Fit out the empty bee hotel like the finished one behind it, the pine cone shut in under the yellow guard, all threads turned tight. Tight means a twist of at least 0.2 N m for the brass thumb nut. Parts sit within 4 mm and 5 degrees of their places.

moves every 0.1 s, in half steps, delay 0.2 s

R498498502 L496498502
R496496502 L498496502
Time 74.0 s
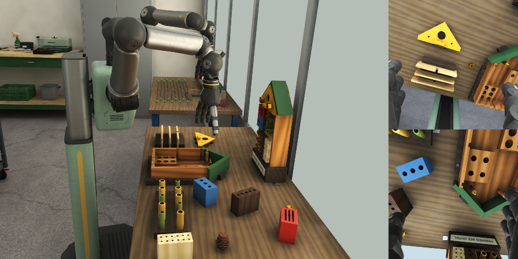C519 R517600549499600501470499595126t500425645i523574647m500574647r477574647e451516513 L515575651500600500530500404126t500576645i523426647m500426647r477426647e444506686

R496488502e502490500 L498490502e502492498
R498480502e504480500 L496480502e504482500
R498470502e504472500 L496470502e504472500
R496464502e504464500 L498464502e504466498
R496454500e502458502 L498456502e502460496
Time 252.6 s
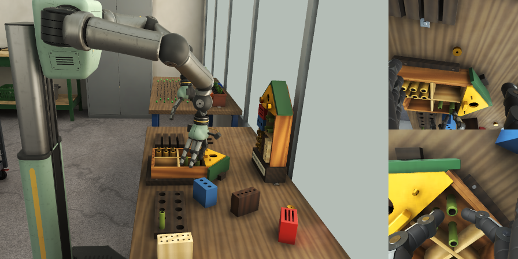C519 R508638563496600495448494415021t500479645i523589640m500518646r477585643e484526508 L496618632505595469599500516126t500575645i523426647m500426647r477426647e440518699

R473490402i500505496r500509493
R470498394i500504496r500505496e482486413
R469498396i500504496r500503497
R469498400
R469500398498500500500r500501499
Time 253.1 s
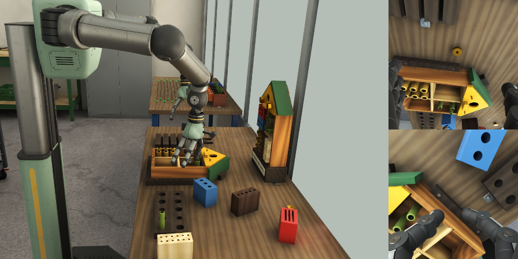C519 R502632541497600494447493415023t500479645i523599632m500520646r477601630e481519487 L496618632505595469599500516126t500575645i523426647m500426647r477426647e440518700

R471500398i500504496
R471500396498500502500r500503498
R471498398r500503497
R471498398r500502498e442502425
R469498398e436504426
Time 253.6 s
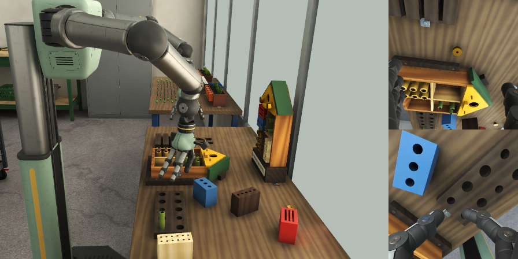C519 R494632514496600493448492415023t500479645i523598633m500520646r477601631e469517464 L496617632505595469599500516126t500575645i523426647m500426647r477426647e440518700

R469498398498500500500i500504496e437502437
R471498400e429506438
R471500398e426512443
R471506400
R474514411498500500500i500504496
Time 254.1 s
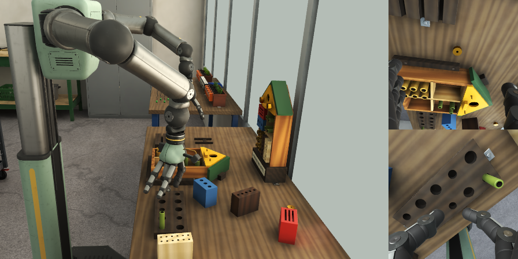C519 R487632487496600493448492415023t500479645i523598633m500520646r477603629e450517445 L496617632505595469599500516126t500575645i523426647m500426647r477426647e440518699

R482530446
R492546481
R498544500
R500532504
R498516502i500504497
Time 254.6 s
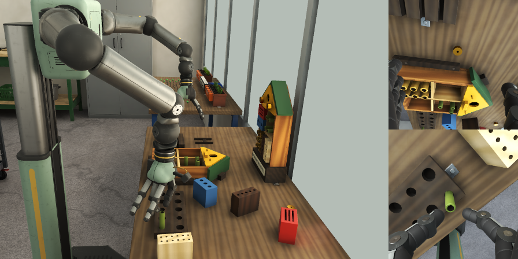C519 R481639468495600492448491415023t500479645i523597634m500520646r477603629e439520437 L495617632505595469599500516126t500575645i523426647m500426647r477426647e440518699

hold
hold
Ri500504496
hold
Ri500504497
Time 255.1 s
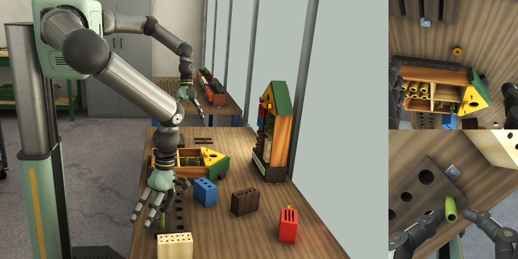C519 R481643469495600492448491415023t500479645i523599632m500520646r477603629e440522438 L496617632505595469599500516126t500575645i523426647m500426647r477426647e440518699

R500498504i500503498
R499498506i500503497
hold
Ri500502498
hold
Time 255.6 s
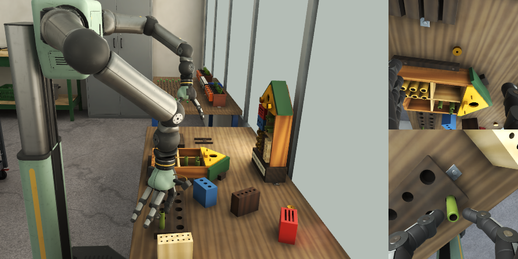C519 R482643469496600492448491415023t500479645i523602630m500520646r477603629e441522439 L496618632505595469599500516126t500575645i523426647m500426647r477426647e440518699

hold
Rt500503500i500502498m500497500
Rt500505500m500496500
Rm500496500
Rt500505500m500496500
Rt500505500m500496500
R498494502t500505500m500495500
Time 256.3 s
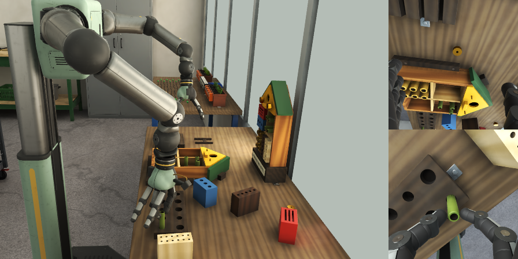C519 R482643469496600492448491415015t500483645i523600632m500516646r477603629e441522439 L496617632505595469599500516126t500575645i523426647m500426647r477426647e440518699

R498478502t500503499i500502498m500495498r500499501
R498458502t500506497i500499500m500488495r500495505
R499434506t500509495i500496503m500483492r500494505
R500420518i500494505m500485493r500494505
R506436551t500511496i500495503m500484494r500494505
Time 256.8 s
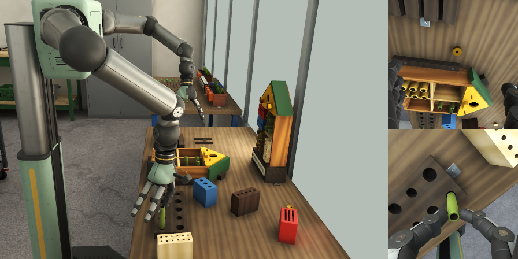C519 R481637469496600492448491415011t500485645i523597634m500514646r477600631e439520438 L496618632505595469599500516126t500575645i523426647m500426647r477426647e440518699

R512466586i500497502r500494505e560490535
R515484602i500498502r500493505e581490551
R516490604i500494504
R514492604t500510496i500496502m500484493
R510492604i500499500r500497502
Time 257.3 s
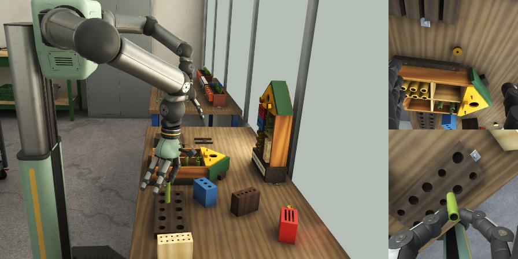C519 R485626488496600492448491415010t500486645i523591639m500514646r477591639e447516442 L496618632505595469599500516126t500575645i523426647m500426647r477426647e440518699

R510490604r500496502
R512490604
R514492606
R514494604i500505497r500496502
R516492604e554500595
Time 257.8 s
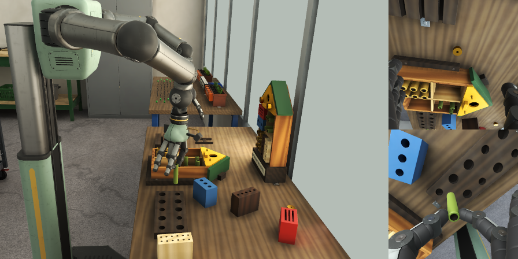C519 R489624516496600492448491415010t500486645i523584643m500514646r477585642e466517459 L496617632505595469599500516126t500575645i523426647m500426647r477426647e440518699

R515490602r500496502e551486600
R514490604e543480603
R512492604r500497501e535490603
R514490604e529498602
R511500596e521500599
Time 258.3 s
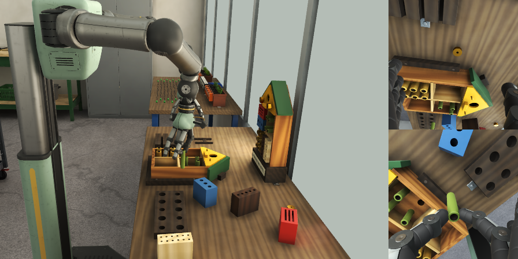C519 R494622544496600492448491415010t500486645i523588641m500514646r477581644e480516484 L496617632505595469599500516126t500575645i523426647m500426647r477426647e440518700

R509528563r500498501
R503558528
R500560504
R498544496
R498520496
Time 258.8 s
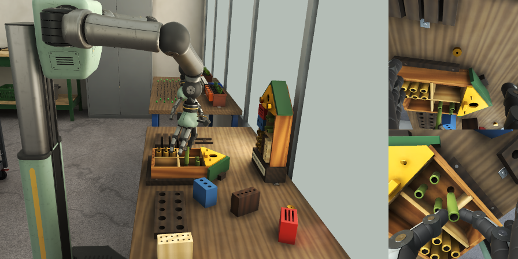C519 R497630563496600491448490415010t500486645i523588641m500514646r477578645e485519506 L496618633505595469599500516126t500575645i523426647m500426647r477426647e440518699

hold
hold
hold
R498500498
R498502496
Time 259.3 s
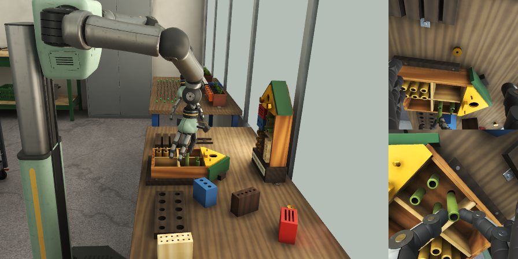C519 R497634562496600492448491415010t500486645i523588641m500514646r477577645e484522507 L496618632505595469599500516126t500575645i523426647m500426647r477426647e440518699

R496506496
R496508496
R496508498
R498508498
R498508498
